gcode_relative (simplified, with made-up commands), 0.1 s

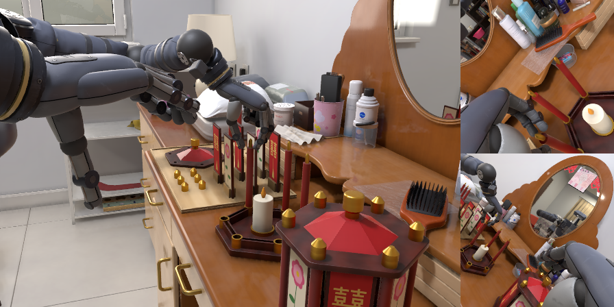R 401 -330 322, 33 37 -86, 58 64 50, 96, tips 15 -12 123, 21 106 124, 4 106 125, -13 107 122, -28 104 102. L 573 135 181, 5 1 -100, -99 15 -5, 17, tips 15 -30 124, 24 -61 125, 6 -63 125, -10 -43 57, -22 -41 51. Base. Camera 464 -749 462, 7 94 -32, 100 -7 1

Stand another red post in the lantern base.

T2 G91 G1 X0.0 Y10.0 Z10.7 A0.0 B0.0 C0.0 S34.9
T2 M100 (little) -1.1 -0.8 -0.8
